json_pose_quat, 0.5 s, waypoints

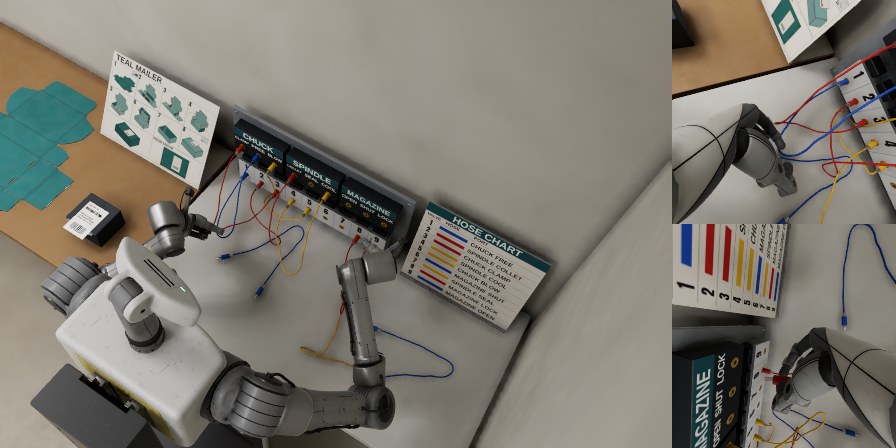R 667 -181 215, 56 74 -39, 3 -49 -87, 1, tips 18 38 122, 21 61 124, 7 48 68, -11 47 60. L 514 220 130, 48 -69 -55, -18 -69 70, 12, tips 16 -31 122, 18 -71 123, 7 -47 80, -11 -44 71. Base. Camera -201 -482 1715, 49 23 -84, 53 -84 8
{"right": {"position": [0.667, -0.181, 0.215], "rotation": [0.489, -0.823, 0.134, -0.258], "gripper": 0.001, "thumb": [0.018, 0.038, 0.122], "index": [0.021, 0.061, 0.124], "middle": [0.007, 0.048, 0.068], "ring": [-0.011, 0.047, 0.060]}, "left": {"position": [0.514, 0.220, 0.130], "rotation": [0.396, 0.879, 0.014, 0.264], "gripper": 0.012, "thumb": [0.016, -0.031, 0.122], "index": [0.018, -0.071, 0.123], "middle": [0.007, -0.047, 0.080], "ring": [-0.011, -0.044, 0.071]}, "base": [0.000, 0.000, 0.000]}

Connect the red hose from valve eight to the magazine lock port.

{"right": {"position": [0.712, -0.182, 0.199], "rotation": [0.490, -0.813, 0.160, -0.269], "gripper": 0.000, "thumb": [0.022, 0.051, 0.117], "index": [0.022, 0.047, 0.116], "ring": [-0.011, 0.046, 0.060]}, "left": {"index": [0.018, -0.071, 0.124]}}
